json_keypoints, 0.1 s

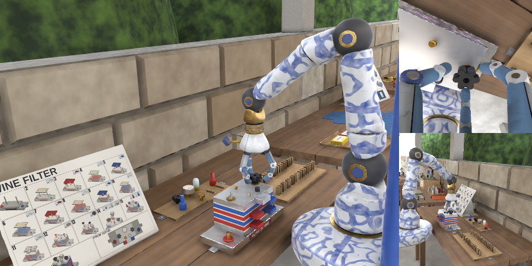R 383 29 150, 0 -1 -100, -11 -99 1, 53, tips 0 -34 147, 30 18 147, -30 18 147. Base. Camera -229 998 630, 63 -73 -28, -77 -64 -5
{"arm": {"points": [382.7, 30.0, 269.8, 387.1, 65.8, 149.6, 379.0, -7.1, 150.0], "thumb": [0.0, -34.4, 146.6], "index": [29.9, 17.6, 146.6], "middle": [-30.2, 17.5, 146.6]}, "base": [0.0, 0.0, 0.000]}

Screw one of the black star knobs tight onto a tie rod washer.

{"arm": {"points": [382.6, 29.9, 269.5, 369.3, 63.2, 149.2, 396.6, -5.2, 149.8], "thumb": [0.0, -34.4, 145.9], "index": [30.5, 17.3, 146.9], "middle": [-30.7, 17.7, 146.1]}, "base": [-0.1, 0.1, 0.000]}
